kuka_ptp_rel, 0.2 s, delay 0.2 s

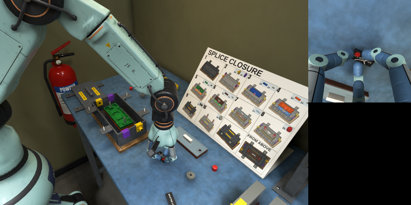R joints 31 29 106 8 39 -127, 394 -251 20, 0 1 -100, 0 100 1, 17, tips 0 -20 147, 14 5 146, -14 5 146. Torso joints 259. Base. Camera 121 -600 581, 46 66 -60, 81 -59 -2

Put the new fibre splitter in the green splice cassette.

PTP_REL {A1 0.02, A2 -0.22, A3 -0.03, A4 -0.04, A5 0.24, A6 0.03}
GRIP(25.4)
SET_index({index_x 1.7, index_y 2.5, index_z 0.9})
SET_middle({middle_x -1.7, middle_y 2.5, middle_z 0.0})
